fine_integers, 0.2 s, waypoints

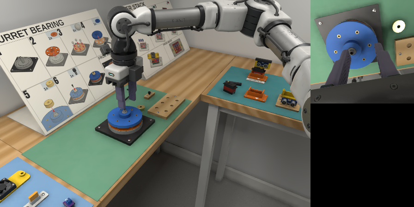R 725 -18 81, 1 -1 -100, 6 -100 1, 41. Base. Camera 311 434 453, 48 -69 -53, -82 -57 0
72493,-1839,8061,31344,954,156,4117,0,0,0

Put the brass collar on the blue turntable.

73313,-6661,8261,31342,833,141,4117,-4,6,1
